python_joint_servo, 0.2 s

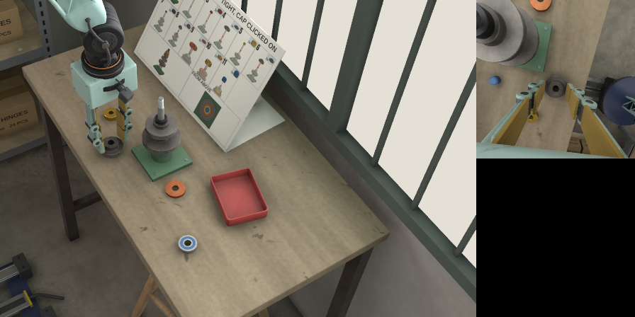R joints 14 46 110 0 25 -108, 742 -175 46, 0 0 -100, -100 -7 0, 50. Torso joints 161. Camera 309 -1225 1379, 39 49 -78, 84 -54 7
arm.servo_j([0.242, 0.794, 1.914, 0.001, 0.434, -1.885])
arm.gripper.move(0.050)
torso.move(0.161)

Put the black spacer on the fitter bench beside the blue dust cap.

arm.servo_j([0.237, 0.765, 1.888, 0.001, 0.489, -1.880])
